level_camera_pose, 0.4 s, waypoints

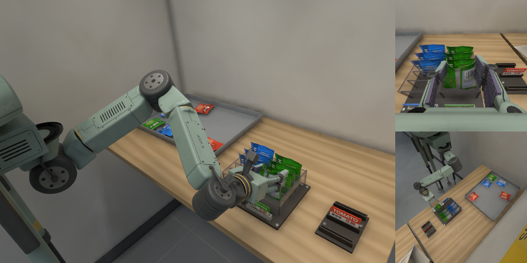R 141 490 533, 64 38 66, 71 2 -70, 57. Base. Camera 1438, -7 53 85, 99 12 0
R535622383564538566571502430057 B500500500

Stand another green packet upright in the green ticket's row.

R534629383564538566571501430057
